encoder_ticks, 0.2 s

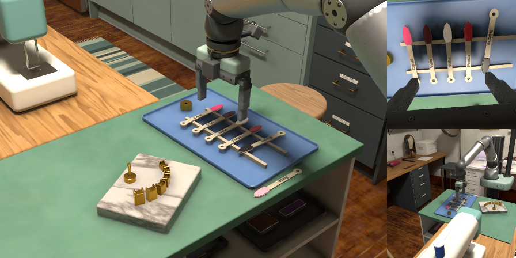R joints -4 44 -16 71 12 67 73, 668 -57 893, -1 0 -100, -100 -8 1, 110. Torso joints 428. Camera -51 598 1451, 66 -53 -54, -62 -78 1
2003,2550,1868,2855,2181,2808,2878,110,428

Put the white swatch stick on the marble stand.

2003,2571,1872,2860,2191,2777,2887,110,428
